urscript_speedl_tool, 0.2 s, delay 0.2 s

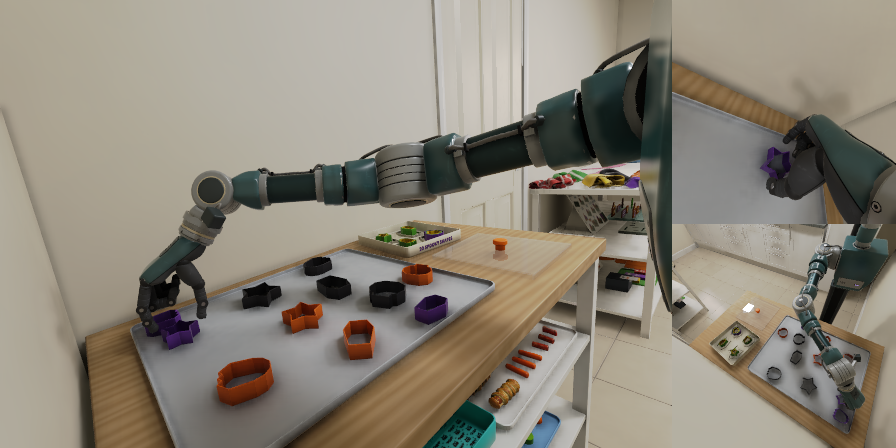R -299 236 495, 0 100 0, -91 0 -41, 38, tips 15 10 124, 15 83 125, 6 44 74, -10 40 66, -21 39 60. Base. Camera 1147, -3 21 98, 99 12 0

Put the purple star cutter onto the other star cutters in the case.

speedl(in_tool([0.001, 0.001, 0.033, 0.00, 0.02, 0.00]), a=5)
rq_move(180)
set_thumb([0.001, 0.015, 0.000])
set_index([0.000, -0.021, 0.000])
set_middle([0.000, 0.000, 0.000])
set_ring([0.000, 0.000, 0.000])
set_little([0.000, 0.000, 0.000])
set_base([0.000, 0.000, 0.00])
